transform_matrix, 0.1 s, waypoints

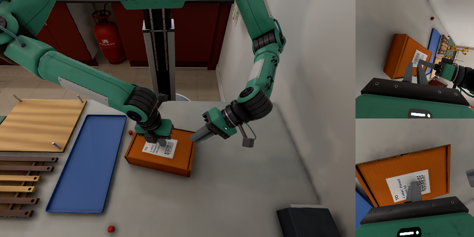R 592 11 91, 5 20 -98, 29 93 20, 0. L 611 124 143, 12 -74 -66, -4 -67 74, 12. Base. Camera 868 49 619, -58 4 -81, 6 100 0
right matrix: -0.955 0.291 0.049 0.592 0.295 0.935 0.198 0.011 0.012 0.204 -0.979 0.091; gripper: 0.000
left matrix: 0.992 -0.037 0.123 0.611 0.067 -0.670 -0.739 0.124 0.110 0.741 -0.662 0.143; gripper: 0.012
base: 0.000 0.000 0.000

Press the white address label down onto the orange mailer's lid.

right matrix: -0.955 0.291 0.051 0.591 0.295 0.934 0.199 0.012 0.010 0.205 -0.979 0.079
left matrix: 0.992 -0.036 0.120 0.610 0.065 -0.669 -0.740 0.124 0.107 0.742 -0.661 0.142
